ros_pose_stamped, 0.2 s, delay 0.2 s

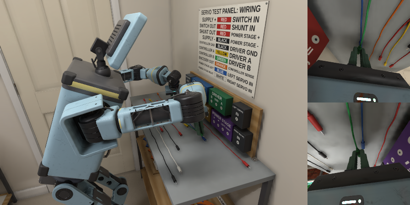R 531 -142 45, 5 -43 -90, 99 11 1, 11. L 551 300 46, 11 41 -90, -98 21 -2, 11. Base. Camera 135 -879 594, 20 89 -41, 96 -26 -7
right_pose: {position: {x: 0.5305, y: -0.1421, z: 0.0455}, orientation: {x: 0.652, y: 0.725, z: -0.144, w: 0.167}}
right_gripper: {position: 0.0105}
left_pose: {position: {x: 0.5506, y: 0.2999, z: 0.0461}, orientation: {x: -0.614, y: 0.759, z: 0.131, w: 0.176}}
left_gripper: {position: 0.0105}
base: {forward: 0.0000, left: 0.0000, turn_left: 0.000}

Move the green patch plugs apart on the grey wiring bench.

right_pose: {position: {x: 0.5057, y: -0.2387, z: 0.0457}, orientation: {x: 0.654, y: 0.724, z: -0.146, w: 0.166}}
right_gripper: {position: 0.0000}
left_pose: {position: {x: 0.4989, y: 0.2016, z: 0.0469}, orientation: {x: -0.660, y: 0.720, z: 0.143, w: 0.161}}
left_gripper: {position: 0.0000}
base: {forward: -0.0001, left: 0.0000, turn_left: 0.000}
